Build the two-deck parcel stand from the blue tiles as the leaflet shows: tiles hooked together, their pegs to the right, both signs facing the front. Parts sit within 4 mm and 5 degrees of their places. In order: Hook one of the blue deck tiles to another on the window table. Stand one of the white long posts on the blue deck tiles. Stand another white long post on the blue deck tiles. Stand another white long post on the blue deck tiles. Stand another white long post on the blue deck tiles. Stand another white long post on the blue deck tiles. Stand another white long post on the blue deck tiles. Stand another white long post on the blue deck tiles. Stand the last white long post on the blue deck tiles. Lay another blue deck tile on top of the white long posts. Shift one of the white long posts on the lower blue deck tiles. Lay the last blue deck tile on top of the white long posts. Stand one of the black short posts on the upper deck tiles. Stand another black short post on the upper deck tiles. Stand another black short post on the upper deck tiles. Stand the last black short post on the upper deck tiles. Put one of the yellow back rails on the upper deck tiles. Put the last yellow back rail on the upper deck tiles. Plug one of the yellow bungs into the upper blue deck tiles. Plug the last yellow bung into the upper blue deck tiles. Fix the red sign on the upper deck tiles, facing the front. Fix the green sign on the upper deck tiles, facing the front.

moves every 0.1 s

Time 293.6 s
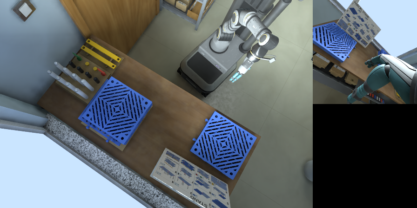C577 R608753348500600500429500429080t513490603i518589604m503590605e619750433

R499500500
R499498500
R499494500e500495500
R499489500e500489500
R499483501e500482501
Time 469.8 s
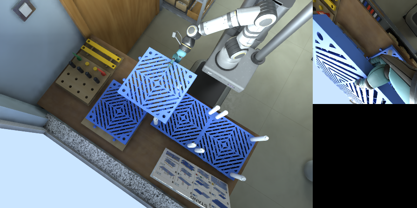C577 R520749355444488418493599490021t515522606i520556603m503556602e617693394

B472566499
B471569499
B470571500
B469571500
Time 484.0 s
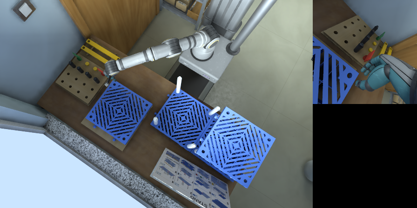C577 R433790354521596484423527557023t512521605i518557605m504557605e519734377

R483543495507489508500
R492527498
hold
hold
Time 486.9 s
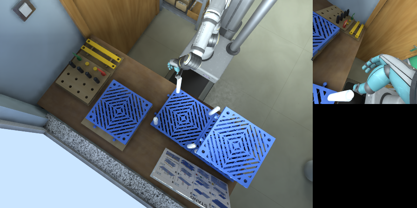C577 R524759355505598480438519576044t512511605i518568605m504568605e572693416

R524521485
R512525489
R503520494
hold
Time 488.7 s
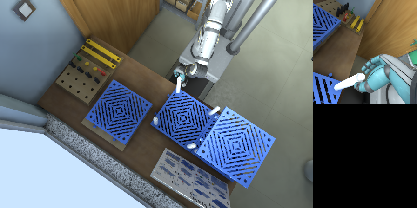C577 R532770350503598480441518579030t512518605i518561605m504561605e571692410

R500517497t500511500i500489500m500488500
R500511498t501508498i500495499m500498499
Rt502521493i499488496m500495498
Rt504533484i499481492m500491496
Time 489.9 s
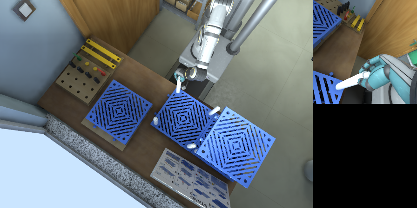C577 R533773348503599483441515580013t510528603i520550604m501558605e571692406

R501499489507500501500t506521491i496491496m503487495
R501499489507500501500t506520493i497491497
R501499489507500501500t505516494i498493498m502488495
R501499490507501501500t504512496i499497499m501489496
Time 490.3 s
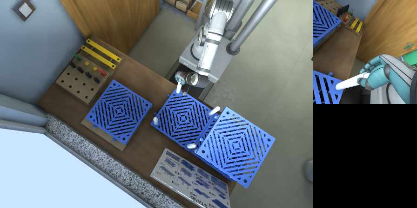C577 R533773345501600491441508580013t513528603i518550604m503557605e570693399

R501499490506500501500t502512496m500490496
R501499490506500501500
R500499490506500501500t500514495i499494498
R500500493t500515495m501490497
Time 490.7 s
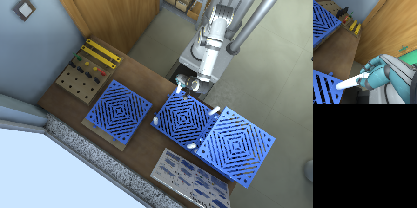C577 R534773341500600499441501581013t514527604i518551604m503557605e570694392

Rt500516494i499493498m501490496
Rm501489496
hold
hold
R498501499t500508498i500497499m501495498
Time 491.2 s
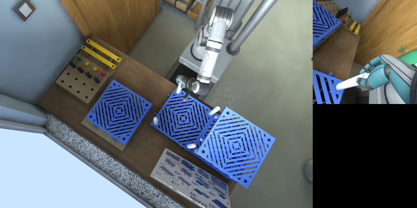C577 R534773341500600500442500581013t514527604i517550604m503557605e570694390

R496502497t500501500i500501500m501500500
R496502497t500499500m500501500
R496501497t500499500i500502500m500502500
Rt500498500i500502500m499502500
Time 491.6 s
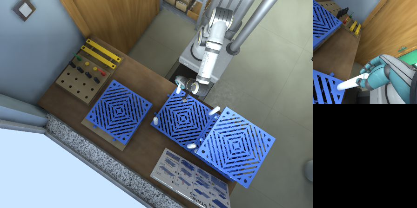C577 R533774340500600500442500581017t514526604i517552604m503559605e570694389

R499499499t500497500i500503500m500503500
R499492500t500490500i500510501m500508500
R499483500t499487500i500514501m501510500
R499472500m501507500
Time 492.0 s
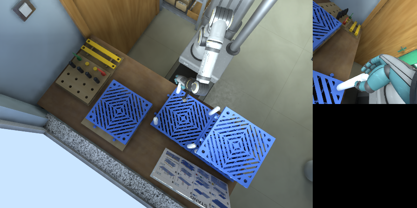C577 R533770340500600500442500581036t513516604i517563605m503567605e570694390

R499467500t499493500i500508500
R500468500
R500474501
R499484501
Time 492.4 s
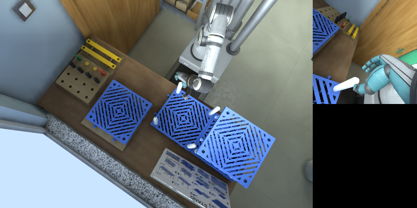C577 R533760340500600499442500581044t513511604i517568605m504568605e570693393

R499493500t500499500
hold
hold
hold
R486504502500499499500t500503501i500497501m500497500
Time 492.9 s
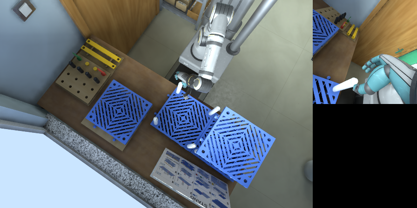C577 R533759340500600500442500581045t513511604i517568605m504568605e570693394

R472509504499497499500t500505501i500492501m500491500
R455515507498496499500t500505500i500490500m500490500
R445518508498495498500t500505500i500494500m500495500
R439520509497494498500t500505500i500496500m500496500
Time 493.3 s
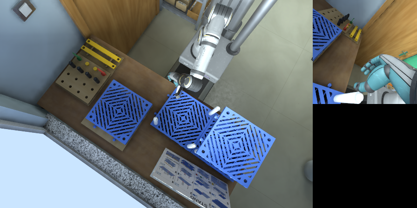C577 R521763341502600498438502579031t513516605i517559606m504560605e568694392

R437520509497494498500t500504500i500498500
R437520510497493499500t500502500m500499500
R437520510497493498500t500505499i500496499m500497499
R436521510497493498500t500502500i500500499m500499500
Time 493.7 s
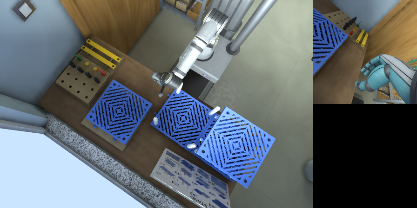C577 R499770344505600496433507574025t513519605i517557606m504558605e563696386

R436521510497493498500
R436521509497493498500i500502500m500501500
R437520509496493498500
R437521509496493498500
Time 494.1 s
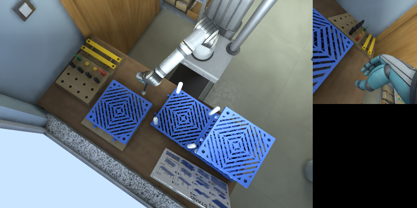C577 R478778347509599493427511568024t513521605i517558605m504557605e553701379

R437521509496493498500
R437521509497493498500
R436521509497493498500
R436521509497493498500
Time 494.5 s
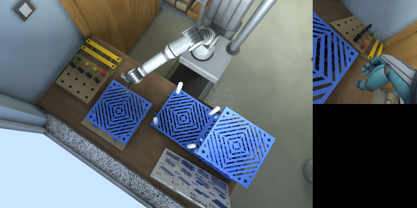C577 R456785350513599491423516561024t513521605i517558605m504558605e539711375

R437521509497494498500
R440521508497494499500
R446521507498495499500
R461524505498496499500
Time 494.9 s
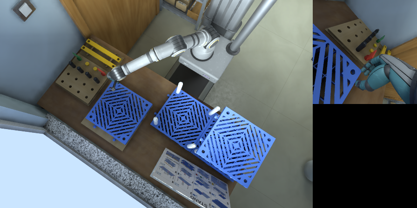C577 R435792353517598490419520555024t513521605i517558605m504558605e522729376

R477525503
R491519501
hold
hold
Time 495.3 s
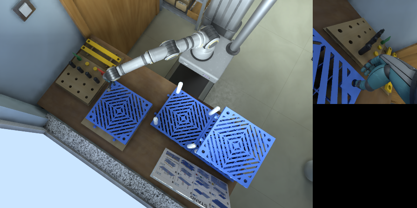C577 R430799353518598489418521554024t513521605i517558605m504558605e517740377

hold
hold
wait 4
R501507500
R501514501
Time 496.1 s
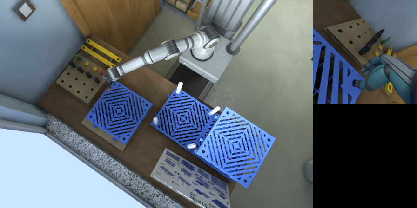C577 R430799353517598489418521553024t513521605i517558605m504558605e517740377

R500518501
R499516501
R499510501
hold
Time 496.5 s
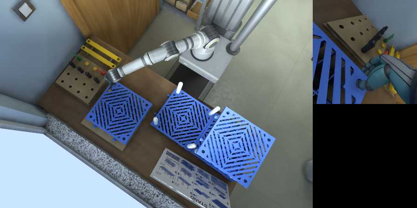C577 R430805354518598489418521553024t513521605i517558605m504558605e516742377

hold
hold
R501499499t500504500i500498500m500498500
R502499498t500506500i500496500m500495500
hold
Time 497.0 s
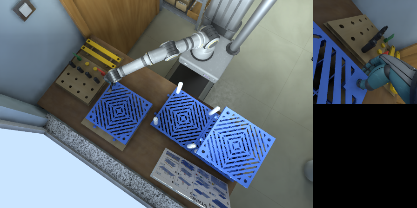C577 R430805353517598489418521553020t513524605i517556605m504556605e517741376

Rt500504500i500496500m500495500
R500499500i500496500m500501500
R500498500t500506498i500497499m500498499
Rt501517494i500491497m500495498
R501497500t503525489i500486494m500491496
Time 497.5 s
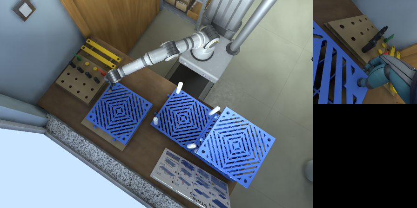C577 R430805353518598489418521553013t513528604i518553605m503554605e517741376

R502497501500504500500t502523491m500492497
R504498502500509500500m500492497
R507499503500516500500t502522491i499487495
R511499504500522500500i499488496
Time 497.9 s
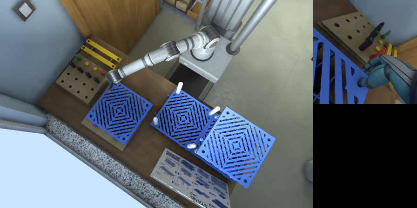C577 R432804354516598487425521563012t512528604i518552604m503554605e517741376

R516499503500526500500t503521491i499489496
R522498502500528500500t504520492i499490497
R530499499500529500500t506519493i499491497
R537498495500529500500t507518493i499492497
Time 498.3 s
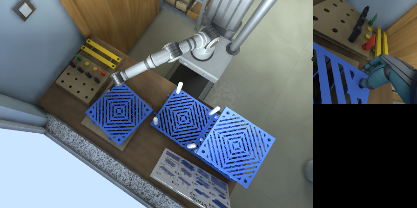C577 R439804354510598482449520584012t510528604i518551604m503555605e520737373

R545499489500529499500i499493497m501491497
R551499485500529499500t507517494i499493498m501492497
R557499482500529499500t506516494
R560499481500529499500t505517494
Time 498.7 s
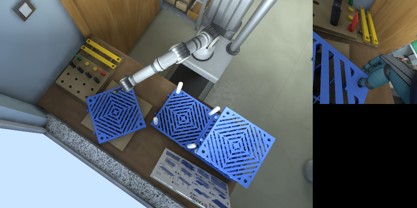C577 R457804349503598480481521596012t513528604i518552605m504554605e528729367

R561499481500529499500i499492497
R560500481500529499500
R557500483500529499500
R553499485500529499500
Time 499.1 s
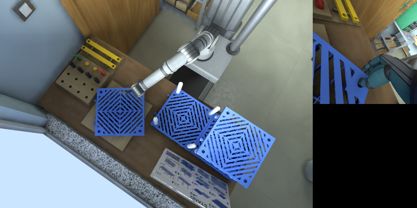C577 R477804343496598480514521597012t512528604i517552605m504554605e538722363

R546499488500528499500
R539499490500525499500
R529500493500520499500
R520499495500515499500t506518493i500491497
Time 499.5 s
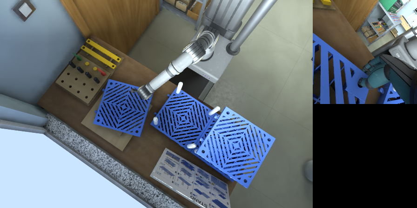C577 R489804340491598481541521589012t512528604i517552605m504554605e544718362

R511500497500509499500
hold
hold
R500500500
R500500501499501500500
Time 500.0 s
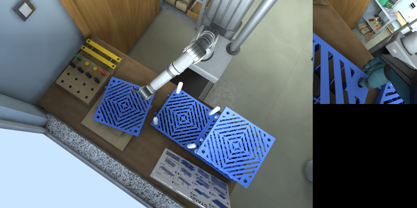C577 R491804339491598482546520587012t512528604i518552605m504554605e545718362

hold
hold
R500499501500500500500t504514495i499493498m499494498
R500500502t502505499i500498500m500498500
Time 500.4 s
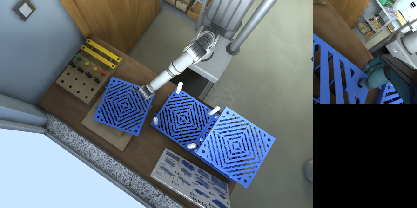C577 R492805339490598482546521586012t512527604i518552605m504554605e545718362

R501500502t500499500i500501500m500501500
R501498503t500499500i500501500m501501500
R502487504t500499500i500502500m500502500
R503476506499500501500t501498500i500503500m500503500
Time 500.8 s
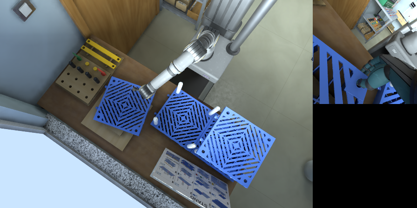C577 R492803340490598482546521586017t512525605i518554605m504556605e545717363

R502474511493499504500t501493500i500506500m500506500
R499481517486497507500t501488500i500512500m500511500
R492492533475496512500t500487500i500512500m500511500
R483498546468495515500m499507500
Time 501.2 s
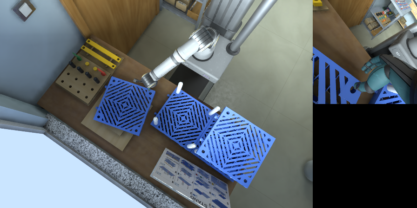C577 R491797347482591463540541582039t513514605i518565605m504567605e550707372

R468501549464494517500
R454502540466494516500
R446504528470495515500
R447507519474496512500
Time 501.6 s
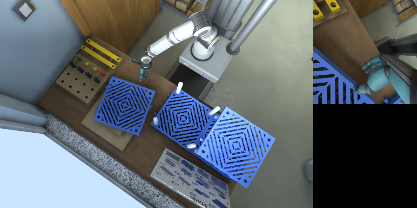C577 R475797359472565429525576560044t512511605i518568605m503568605e548700387

R461516511477497510500
R476525503479498509500
R487527492476499510500
R490521483473499511500
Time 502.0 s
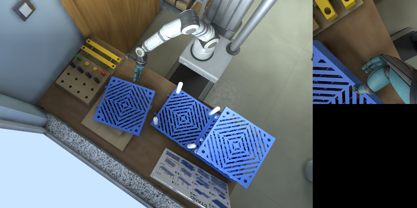C577 R467804359468540414514592538044t512511605i518568605m503568605e537705393

R488513473475500510500
R486506466480500508500
R486503462486500505500
R487501464491500503500
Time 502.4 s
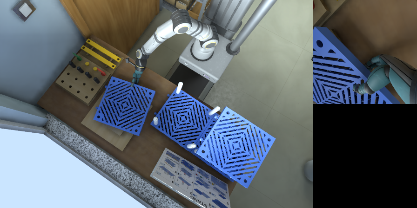C577 R462805348466517408506598516044t512511605i518568605m503568605e529710397

R491500475
R495500486497500501500
hold
R500500499499500500500
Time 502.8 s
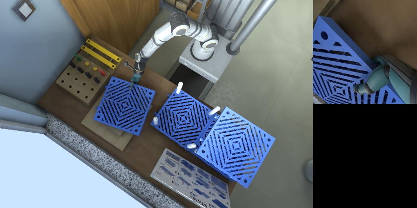C577 R460805343465514407505599513044t512511605i518568605m503568605e526713396

hold
hold
Rt501507500i500493500m500494500
Rt502519500i501491502m500489501
Rt504527496i500481496m500482494
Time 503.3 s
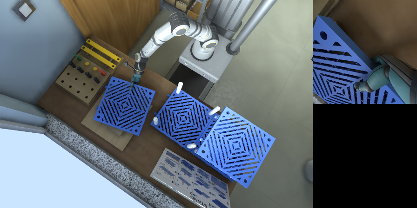C577 R461805343465514407505599513034t513516605i518563606m503564606e526712396

Rt504527494i500481495m500482493
Rt504529490i499481494m501482492
Rt504532488i499482494m501483492
Rm501483492
hold
